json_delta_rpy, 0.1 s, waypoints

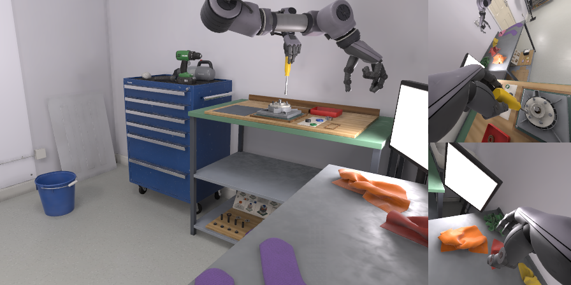R 380 -400 1119, 0 0 -100, 98 -17 0, 57, tips 15 10 125, 24 83 125, 5 83 125, -11 40 66, -27 38 60. L 459 427 1150, 3 -2 -100, -2 100 -2, 17, tips 15 -30 125, 22 -66 126, 5 -58 125, -12 -43 56, -28 -40 51. Base. Camera -197 -1332 1243, 14 95 -29, 99 -14 1

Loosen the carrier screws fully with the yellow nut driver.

{"right": {"position": {"x": 0.0, "y": -0.4, "z": -0.1}, "rotation": {"roll": -0.3, "pitch": 0.0, "yaw": 0.2}, "thumb": {"thumb_x": 0.1, "thumb_y": -0.1, "thumb_z": 0.0}, "index": {"index_x": 0.4, "index_y": 0.1, "index_z": 0.0}, "middle": {"middle_x": 0.0, "middle_y": 0.1, "middle_z": 0.0}, "ring": {"ring_x": -0.1, "ring_y": 0.3, "ring_z": -0.2}, "little": {"little_x": 0.0, "little_y": 0.0, "little_z": 0.1}}, "left": {"position": {"x": -5.4, "y": -6.5, "z": 3.7}, "rotation": {"roll": -0.8, "pitch": 0.2, "yaw": 11.4}, "grip": 0.01, "thumb": {"thumb_x": 6.3, "thumb_y": -37.5, "thumb_z": -17.3}, "index": {"index_x": -2.5, "index_y": 30.2, "index_z": -13.1}, "middle": {"middle_x": 0.0, "middle_y": 9.1, "middle_z": -4.1}, "ring": {"ring_x": 0.1, "ring_y": 0.0, "ring_z": -0.1}, "little": {"little_x": 0.2, "little_y": -0.1, "little_z": -0.1}}, "base": {"forward": 0.1, "left": 0.1, "turn_left": 0.0}}
